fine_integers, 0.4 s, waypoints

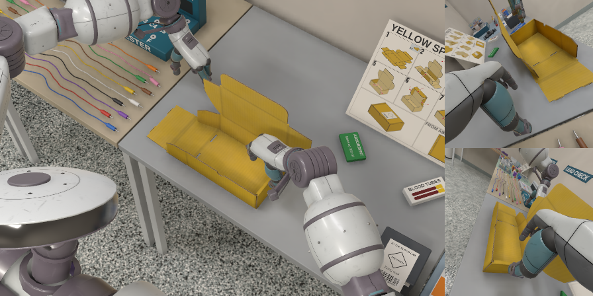R 660 -79 121, 9 12 -99, 35 93 15, 42, tips 21 15 153, 21 101 154, 9 54 92. L 818 272 68, -1 3 -100, -3 100 3, 61, tips 21 -2 153, 21 -113 155, 9 -54 93. Base. Camera -56 -478 1483, 44 32 -84, 59 -81 0
66007,-7927,12140,5487,30225,2113,4195,2121,1521,15339,2116,10088,15449,884,5423,9225,81824,27152,6804,415,-31289,-444,6105,2102,-234,15326,2123,-11344,15465,864,-5412,9314,0,0,0

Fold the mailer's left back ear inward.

67719,-3028,7340,11679,28890,177,4384,2136,1424,15335,2107,10152,15445,884,5419,9142,81894,27205,6702,630,-31279,-401,6070,2131,-296,15275,2117,-11350,15461,865,-5414,9352,2,20,-1
